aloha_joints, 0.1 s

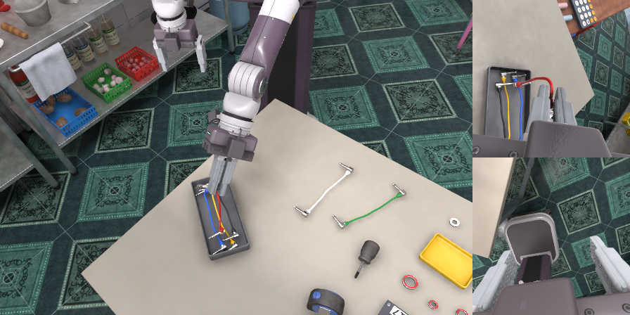R joints 5 8 45 100 0 28 -5, 386 -221 219, 0 0 -100, 0 -100 0, 94. L joints -20 77 10 30 0 18 45, 748 -66 202, 67 -25 -70, 22 -84 50, 9. Torso joints 817. Camera 1136 94 832, -59 -17 -79, -15 98 -9
[-0.354, 1.341, 0.173, 0.524, 0.003, 0.306, 0.781, 0.10, 0.095, 0.133, 0.782, 1.740, 0.000, 0.486, -0.095, 1.00, 0.817]

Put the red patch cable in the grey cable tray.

[-0.349, 1.418, 0.206, 0.492, 0.000, 0.144, 0.775, 0.00, 0.095, 0.134, 0.782, 1.739, 0.000, 0.487, -0.095, 1.00, 0.817]
